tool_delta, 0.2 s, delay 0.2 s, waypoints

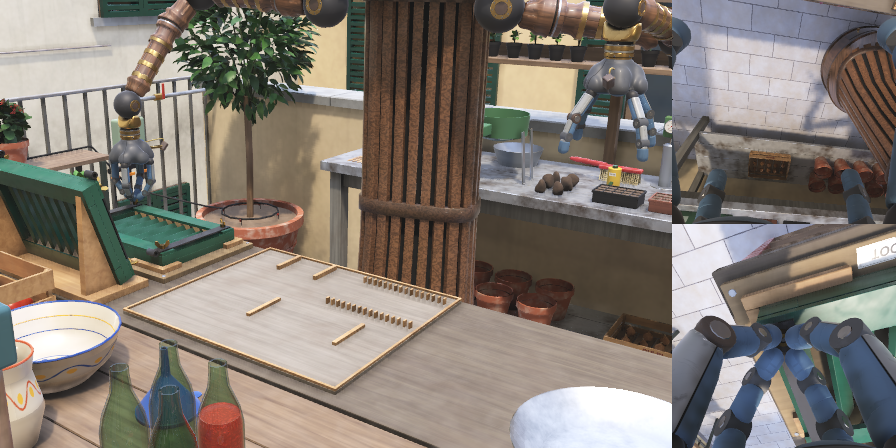R -619 633 2224, 0 100 0, -12 0 -99, 12, tips 0 -17 178, 15 0 177, 0 15 177, -14 0 176. L 591 324 1584, 0 100 0, -95 0 -31, 195, tips 0 110 179, 110 0 179, 0 -110 179, -110 0 179. Base. Camera 728, 0 31 95, 100 -1 0

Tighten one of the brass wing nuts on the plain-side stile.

R500499509500500518507t500498501i504500502m499504502r494499504 L500500500499500501500 B500500500
